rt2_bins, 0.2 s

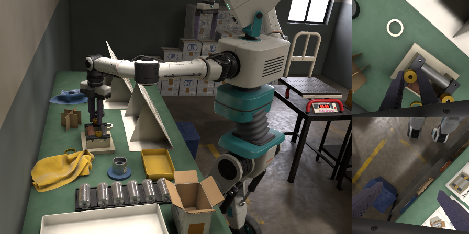R 421 -133 396, 0 0 -100, 0 100 0, 128. L 428 548 91, -1 0 -100, -97 -26 0, 28. Base. Camera -694 1315 769, 59 -68 -43, -72 -68 9

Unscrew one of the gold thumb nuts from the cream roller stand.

0 128 128 128 128 128 128 0 128 128 129 128 128 217 255 128 128 128
